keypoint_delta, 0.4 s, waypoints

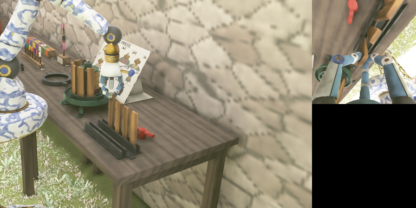R -141 584 1452, 1 100 0, -80 1 -60, 6, tips 0 -14 145, 5 8 142, -5 8 142. Base. Camera 764, 3 39 92, 100 -8 0

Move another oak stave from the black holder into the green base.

R500470500518500513482500486t500530479i473480473m528480472 B500500500
